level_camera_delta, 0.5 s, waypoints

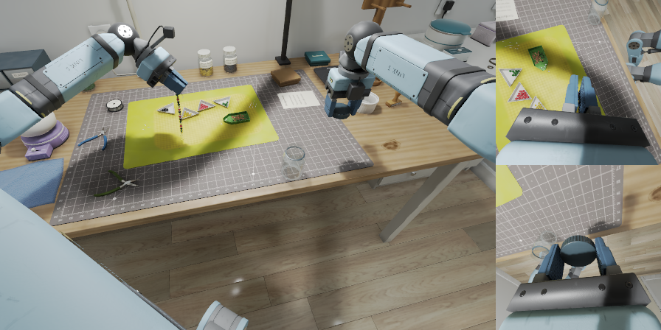R 246 398 551, 0 100 0, 99 0 11, 53. L -189 379 628, 73 64 -21, -28 0 -96, 6. Camera 576, 0 75 66, 100 0 0

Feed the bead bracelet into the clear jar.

R500500500500500500490 L504484499500500500494
